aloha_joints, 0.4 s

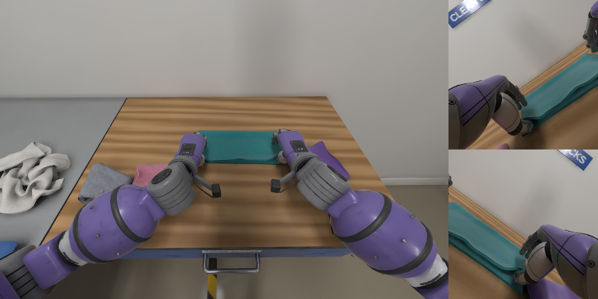R joints 39 41 -34 124 -10 -56 55, 533 -163 832, 50 3 -86, 86 5 50, 36, tips 15 21 125, 21 71 125, 4 72 125, -12 71 122. L joints 52 33 -54 123 -19 -69 62, 523 68 831, 50 -4 -87, -86 7 -50, 31, tips 15 -23 124, 21 -69 125, 4 -70 125, -12 -70 122. Torso joints 380. Base. Head 0 50. Camera 179 0 1255, 64 0 -77, 0 -100 0
[0.911, 0.580, -0.939, 2.142, -0.327, -1.209, 1.088, 0.33, 0.015, -0.023, 0.124, 0.021, -0.069, 0.125, 0.004, -0.070, 0.125, -0.012, -0.070, 0.122, 0.685, 0.718, -0.586, 2.166, -0.177, -0.978, 0.953, 0.37, 0.015, 0.021, 0.125, 0.021, 0.071, 0.125, 0.004, 0.072, 0.125, -0.012, 0.071, 0.122, 0.380, 0.000, 0.000, 0.000, -0.001, 0.871]

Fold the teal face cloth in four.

[0.913, 0.581, -0.938, 2.149, -0.323, -1.216, 1.084, 0.32, 0.015, -0.024, 0.124, 0.021, -0.070, 0.126, 0.004, -0.070, 0.125, -0.012, -0.070, 0.121, 0.687, 0.720, -0.584, 2.174, -0.172, -0.985, 0.950, 0.37, 0.015, 0.021, 0.125, 0.021, 0.072, 0.125, 0.004, 0.072, 0.125, -0.012, 0.071, 0.122, 0.380, 0.000, 0.000, 0.000, -0.002, 0.868]
